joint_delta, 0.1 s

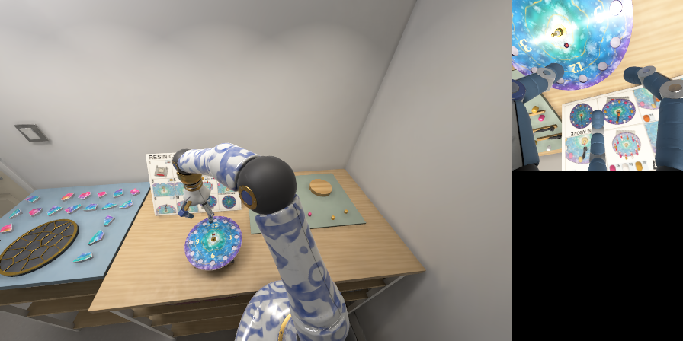R joints -30 29 11 87 -6 65 0, 456 310 150, 0 0 -100, 74 67 0, 76, tips 0 -52 147, 37 21 147, -37 22 147. Torso joints 530. Base. Camera 25 143 705, 77 -8 -64, -10 -99 0

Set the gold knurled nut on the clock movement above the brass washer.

R538487484525510486491480t500509500i489494500m511494500 B500500500
